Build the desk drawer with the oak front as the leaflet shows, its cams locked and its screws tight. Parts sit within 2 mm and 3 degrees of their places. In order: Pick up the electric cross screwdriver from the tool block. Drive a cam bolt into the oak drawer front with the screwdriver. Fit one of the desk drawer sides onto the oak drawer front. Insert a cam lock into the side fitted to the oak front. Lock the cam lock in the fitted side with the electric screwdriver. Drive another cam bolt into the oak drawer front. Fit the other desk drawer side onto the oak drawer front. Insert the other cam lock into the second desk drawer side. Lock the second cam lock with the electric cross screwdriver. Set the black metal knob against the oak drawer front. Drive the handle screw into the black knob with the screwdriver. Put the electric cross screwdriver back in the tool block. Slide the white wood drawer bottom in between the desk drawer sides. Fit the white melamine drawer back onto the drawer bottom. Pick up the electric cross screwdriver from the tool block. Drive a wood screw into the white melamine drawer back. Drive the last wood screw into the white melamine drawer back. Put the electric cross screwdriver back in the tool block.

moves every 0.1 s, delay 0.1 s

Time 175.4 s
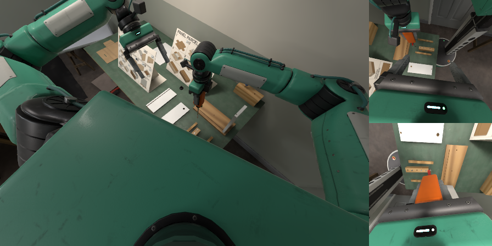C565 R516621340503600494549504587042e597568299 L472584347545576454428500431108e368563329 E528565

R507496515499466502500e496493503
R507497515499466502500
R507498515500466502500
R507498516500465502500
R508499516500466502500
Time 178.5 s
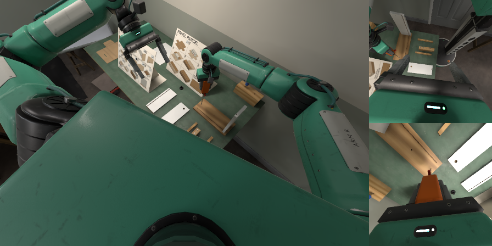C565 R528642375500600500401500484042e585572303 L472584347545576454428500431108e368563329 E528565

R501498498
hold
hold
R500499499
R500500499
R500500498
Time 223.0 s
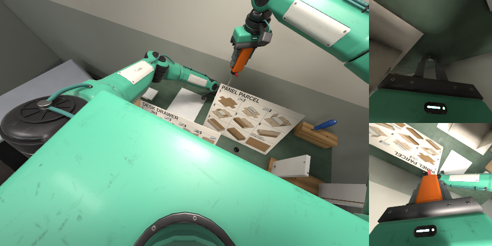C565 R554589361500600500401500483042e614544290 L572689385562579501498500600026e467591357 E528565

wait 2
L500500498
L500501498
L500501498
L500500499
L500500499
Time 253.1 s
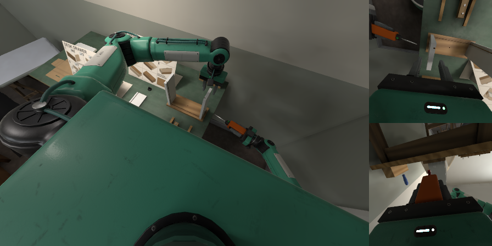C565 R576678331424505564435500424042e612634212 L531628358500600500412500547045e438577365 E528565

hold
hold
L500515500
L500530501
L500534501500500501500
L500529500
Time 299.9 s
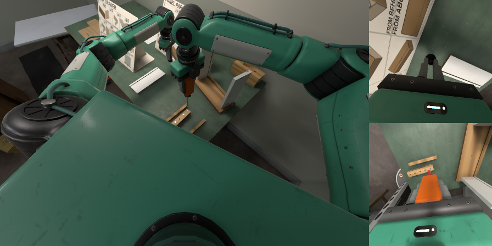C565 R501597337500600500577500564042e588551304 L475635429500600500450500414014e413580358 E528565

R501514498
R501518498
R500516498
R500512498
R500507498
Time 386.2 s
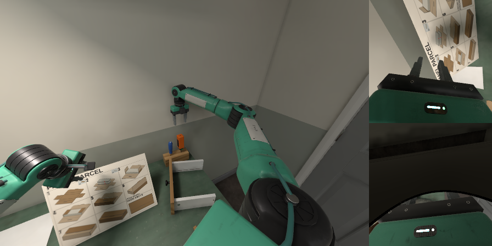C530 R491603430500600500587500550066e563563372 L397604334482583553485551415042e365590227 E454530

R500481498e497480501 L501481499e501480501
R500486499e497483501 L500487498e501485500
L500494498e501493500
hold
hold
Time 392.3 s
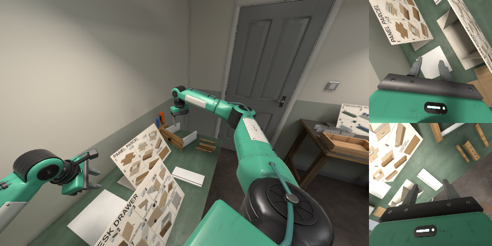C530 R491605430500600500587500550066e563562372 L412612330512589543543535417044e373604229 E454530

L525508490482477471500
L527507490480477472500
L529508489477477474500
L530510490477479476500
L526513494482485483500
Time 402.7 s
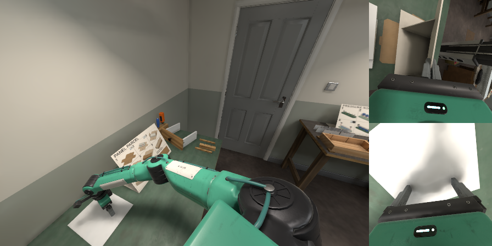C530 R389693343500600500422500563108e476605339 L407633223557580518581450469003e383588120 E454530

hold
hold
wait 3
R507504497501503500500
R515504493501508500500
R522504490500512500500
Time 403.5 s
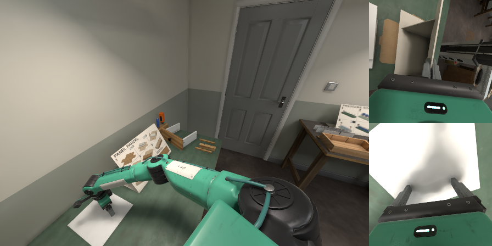C530 R389693343500600500423500564107e477605340 L406633223557580518581450469003e383588120 E454530

R525504489500514500500
R525504489500514500500
R525504489501514500500
R526504489501514500500
R528504488501514500500
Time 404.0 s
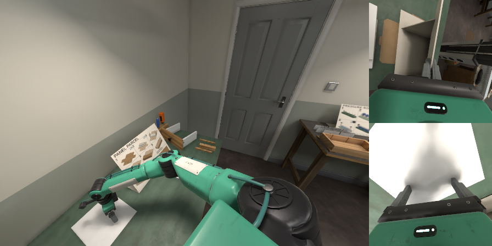C530 R400693338500600500440500580108e487607348 L407633223557580518581450469003e382588120 E454530

R529504488501513500500
R530504488501513500500
R530504488501513500500
R531504487501513500500
R532504486501513500500
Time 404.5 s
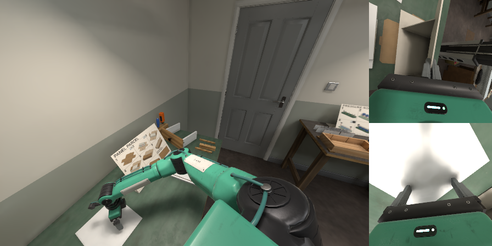C530 R412693332500600500460500592108e500609354 L407633223557580518581450469003e383588120 E454530

R533504486501512500500
R533504486501511499500
R533504487501511499500
R533504487501511499500
R533504487501510499500
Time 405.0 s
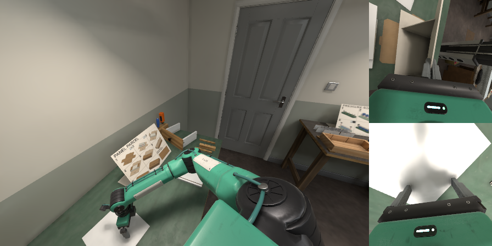C530 R427693325499600499482500598108e513612358 L406633222557580518581450469003e382588120 E454530

R533504487501509499500
R533504487501509499500
R526504489501508499500
R514504494
hold
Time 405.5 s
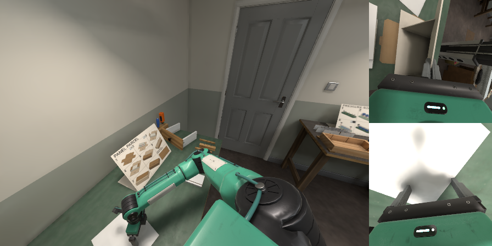C530 R443693318499600499501501600108e524615359 L406633223557580518581450469003e382588120 E454530

R504504500
hold
R502500501501500500460
R499492503501500500460
R491488508501500499460
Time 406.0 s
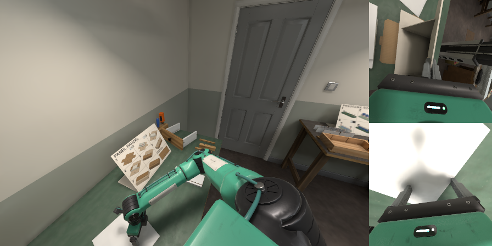C530 R444693318500600500502500600093e525615359 L406633223557580518581450469003e382588120 E454530

R481492512501500499460
R475497515501499500460
R475499516500500500460e480495498
R476499516500500500476
R478500515
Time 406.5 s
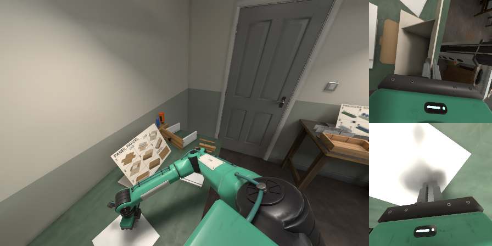C530 R434690324501600500502500600003e518613359 L406633222557580518581450469003e383588120 E454530

R484504511
R493507505
R500507502
hold
R501500500
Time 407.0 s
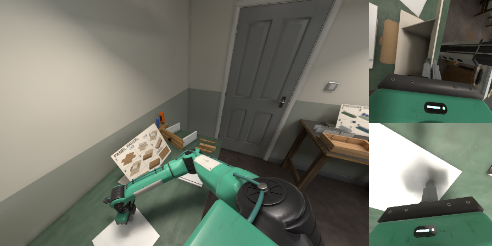C530 R427693329501600500502500600000e512613357 L406633222557580518581450469003e383588119 E454530

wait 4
R501500499
hold
hold
hold
R501501500
R501503500
hold
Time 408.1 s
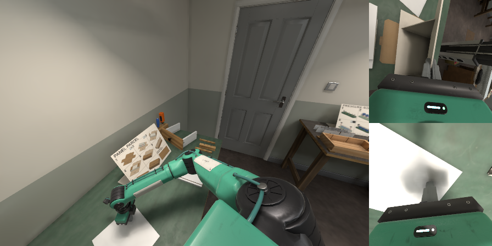C530 R427693329500600500502500600000e512613357 L406633222557580518581450469003e382588120 E454530

R501504500
hold
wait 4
R507503501500503501500
R518503505500508501500
R528504507499512500500
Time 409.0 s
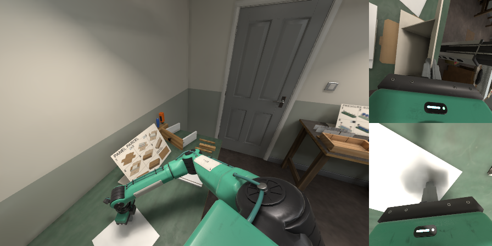C530 R426693329500600500502500600000e513613357 L406633223557580518581450469003e382588120 E454530

R532504508499514500500
R532504506500514500500
R533504503500514500500
R532504500500514500500
R532504497500514500500
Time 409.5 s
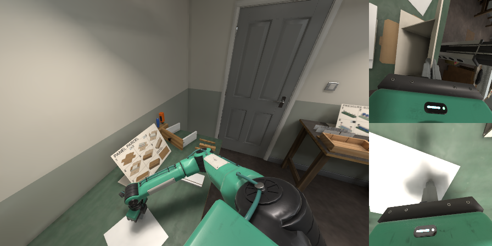C530 R440693332499600500525501597000e528614360 L406633223557580518581450469003e382588120 E454530

R532504493500514499500
R531504491500513499500
R531504490500513500500
R532504489500514500500
R531504489500514499500
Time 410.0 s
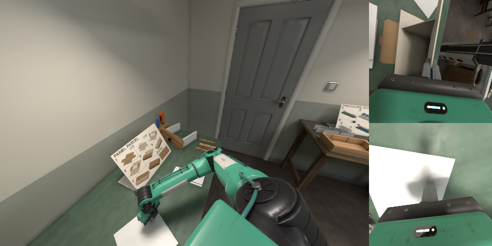C530 R455693329499600500548501588000e542615360 L406633223557580518581450469003e382588120 E454530

R531504489500514499500
R530504489500514500500
R531504489500514500500
R525504491500510500500
R514504495500505499500
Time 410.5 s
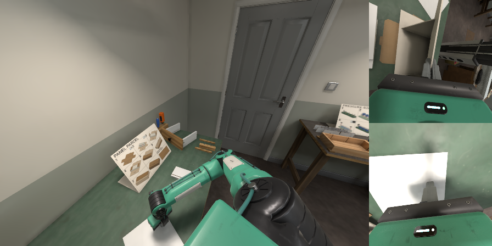C530 R471693323498600500571501571000e555616359 L406633223557580518581450469003e382588120 E454530

hold
hold
hold
R509503497500502500500
R519503493500505500500
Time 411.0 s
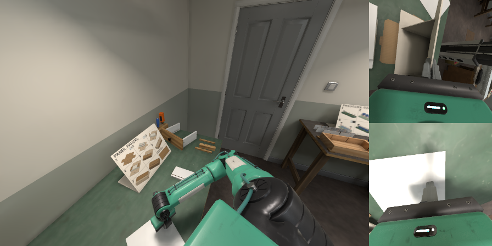C530 R474693322499600500574500567000e557616358 L406633223557580518581450469003e382588120 E454530

R526503489500507500500
R529503488500508500500
R529503488500508500500
R528503489500509500500
R528503489500509499500
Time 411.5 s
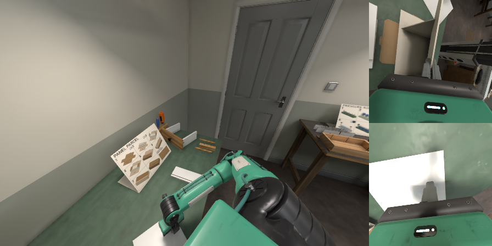C530 R485693317499600501582501558000e567615356 L406633223557580518581450469003e382588120 E454530

R528503489500508499500
R529503488500508500500
R529503488500509500500
R523503491500507499500
R512503496
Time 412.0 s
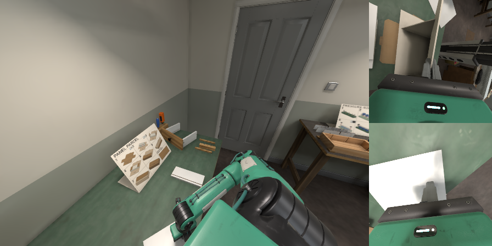C530 R499693311499600501590501544000e578613353 L406633223557580518581450469003e382588120 E454530

R505503499
hold
hold
R505503499500501500500
R509503497500502500500
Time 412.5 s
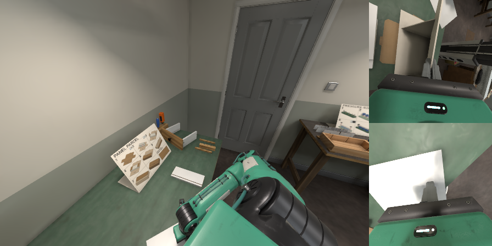C530 R501693310499600500591500542000e580612353 L406633223557580518581450469003e382588120 E454530

R513503495500503500500
R513503495500503500500
R511503496500503500500
hold
hold
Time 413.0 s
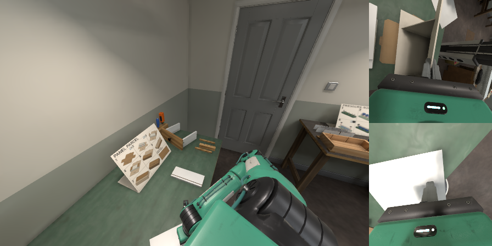C530 R505693308499600500593501537000e583611352 L406633223557580518581450469003e382588120 E454530

hold
R502487498
R501472494498499499500
R498471481488492497500
R496478468477485495540
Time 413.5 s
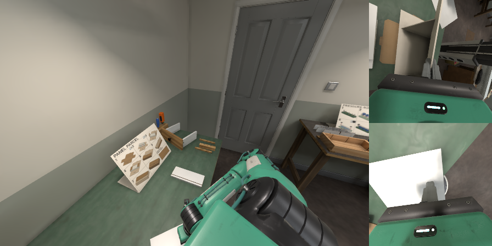C530 R506688307499600499593501537000e584609352 L406633223557580518581450469003e382588120 E454530

R494484461470483498540
R494487461468485502534
R494488462466488507500
R493487466466492512500
R493487473468496516500
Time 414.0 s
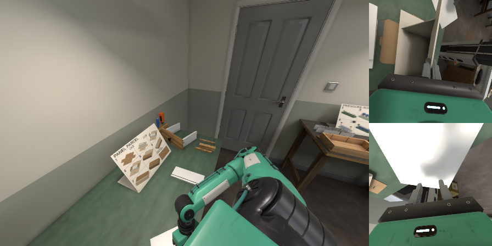C530 R503679288505587451579526555044e581608355 L406633223557580518581450469003e382588120 E454530

R494487480469500520500
R496489488472506523500
R499491497475511525500
R504495506479515526500
R509499514484518526500
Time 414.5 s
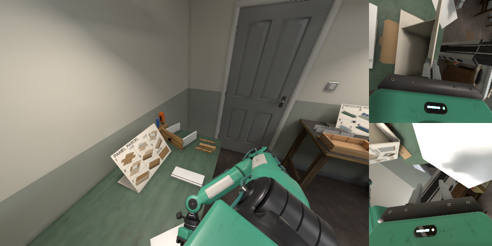C530 R500672279477546414560576525044e592605350 L406633223557580518581450469003e382588120 E454530

R517504521489522526500
R522506526494525524500
R522507523498521517500
R519506517501515511500
R516506513501512508500e519502476
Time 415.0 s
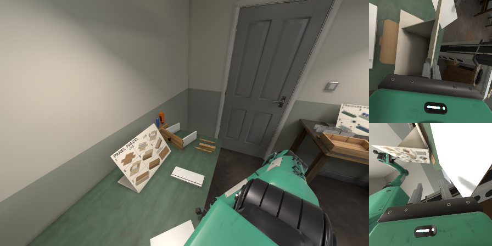C530 R508674290434513426525597494044e607600339 L406633223557580518581450469003e382588120 E454530

R516506512501512507500e524507465
R517505511501512507500e524509460
R521509515504515508500e526511451
R528514519506519509500e527514438
R531518519507520508500e522516432
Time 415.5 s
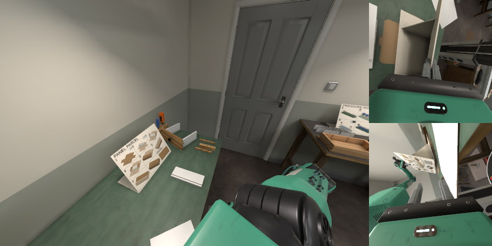C530 R517678298417504445509599494044e619602321 L406633223557580518581450469003e382588120 E454530

R523523513505514505500e509523442
R511525505502506502500e497528458
R502517502
R499506500
R499501499500500500500
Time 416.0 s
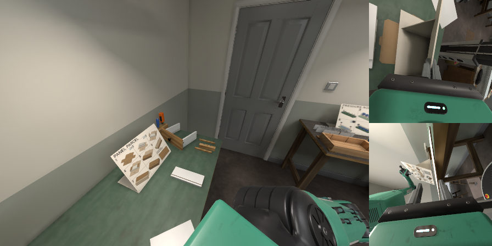C530 R527689305407501463501600500044e623613296 L406633223557580518581450469003e381589120 E454530

hold
R499500499
R492507497e495512490
R484513494500501501500e489523481
R481511493e488523479
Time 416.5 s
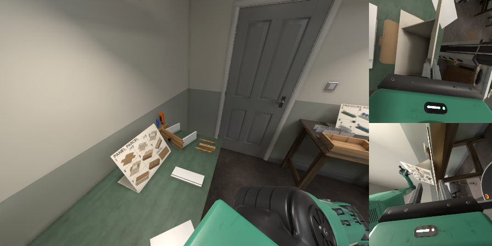C530 R525691304407501463501600500044e622615294 L406633223557580518581450469003e382589120 E454530

R482506492e490518480
R484502493e492515480
R484500494e493513482
R484500493e493510488
R486500494
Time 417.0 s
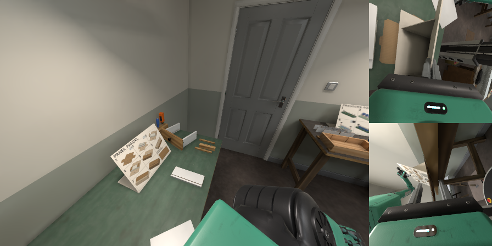C530 R516694301407500464500600500044e617625283 L406633223557580518581450469003e382589120 E454530

R492499496
hold
hold
R501500500500500500460
R501500500500500500460
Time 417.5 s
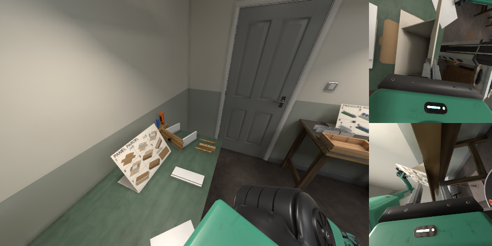C530 R512694299407500464500600500044e616627282 L406633223557580518581450469003e382589120 E454530

R501500500500500500462
hold
hold
hold
hold
R501491499
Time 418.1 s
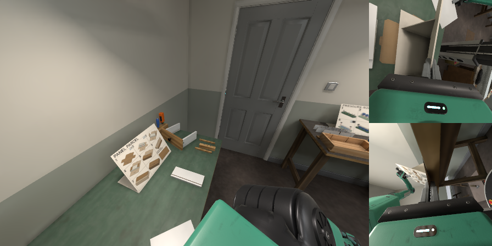C530 R512694299407500464500600500003e616627282 L406633223557580518581450469003e382589120 E454530

R501483500
R501480500
R501480500499499501500
R501480500
R500481500
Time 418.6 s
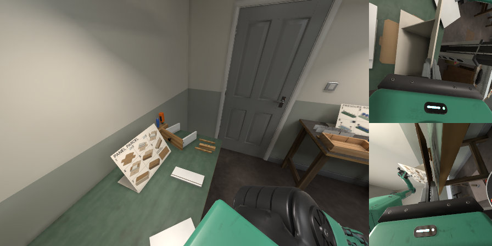C530 R512687299407501463501600500003e619622282 L406633223557580518581450469003e382589120 E454530

R500488499
R501495499
hold
hold
R511493498500500502500e504496488 L506498511
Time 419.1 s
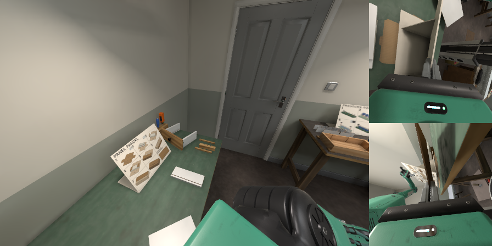C530 R512681299407500463500600500003e622619282 L406633223557580518581450469003e382589120 E454530

R523485495499500503500e509488480 L512498524
R533477491498500504500e512482472 L517497537
R537474491497500506500e509484461 L519497545
R533478492498500506500e504490460 L521497548502499499500
R524483493499500504500e501493469 L521498548
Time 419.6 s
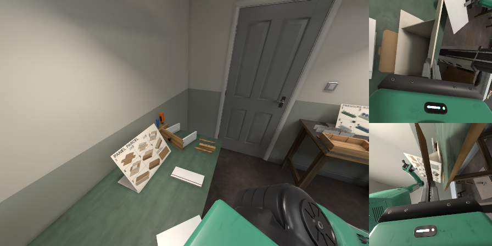C530 R522674297407496463497600498003e626613271 L411633235557581517581450469003e379610138 E454530

R513490496e500496483 L521499547
L521499548
L520499547
L520499547
L521498546
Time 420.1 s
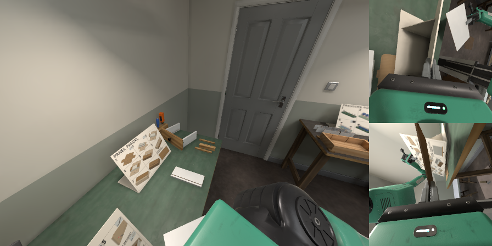C530 R531669294408492463493600497003e626611262 L423632263557580518581450469003e377627170 E454530

L521498546e509512557
L520498547e511509556
L520499547e512505553
L521499546e513502551
L520499545e514499548
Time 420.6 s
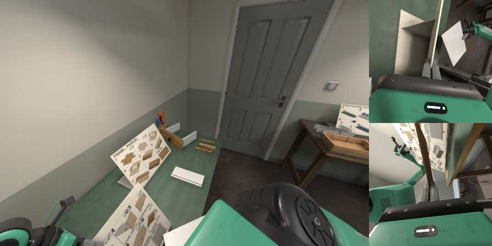C530 R531669294407492463493600497003e626611262 L434632289556580518581450469003e382632200 E454530

L520499546
L520500547
L520502546
L519504544
L515504536
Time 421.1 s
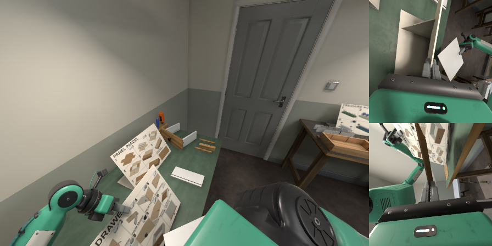C530 R531669294408492463493600497003e626611261 L445634315556581518581451468003e390630225 E454530

L511503525
L504502512
L500503502
L499504498
L500503498
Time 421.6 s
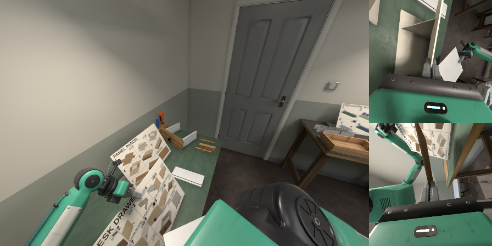C530 R531669294408492463493600497003e626611261 L450636327556580519581451468003e395628234 E454530

L500501499499500499500
hold
hold
hold
hold
hold
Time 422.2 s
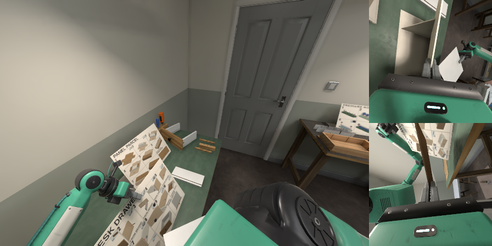C530 R531669294408492463493600497003e626611261 L450638327557580518581450469003e395629234 E454530

R499499498
hold
hold
R500499498
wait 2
L500499498
L500500498500500500540
L500500498500500500540
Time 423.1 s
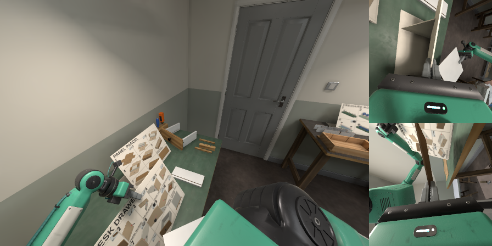C530 R530669294408492463493600497003e626611261 L450638327557580518581450469003e395629234 E454530

L500500498500500500539
hold
hold
hold
L499497498
L492487496
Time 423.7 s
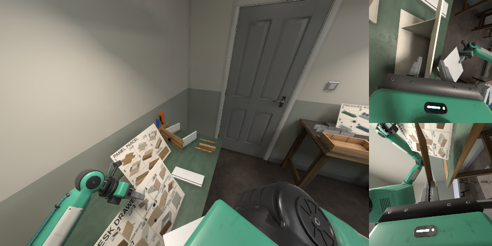C530 R530669294407492463493600497003e626611261 L450638327557580518581450469045e395629234 E454530

L484476493
L480470492
L480469492
L483469495500501501500
L485472501499502504500
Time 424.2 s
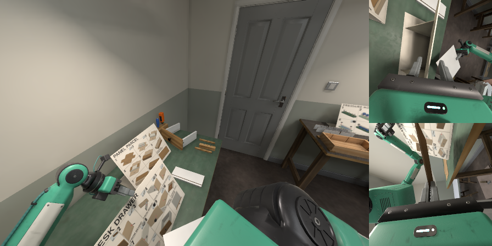C530 R530669294408492463493600497003e626611261 L443626324557580518581450469045e390624234 E454530

L477487515495505509500e490467523
L465505529493508513500e488453530
L458515536491510516500e495450535
L457516535491510516500e506455537
L466512528494508512500
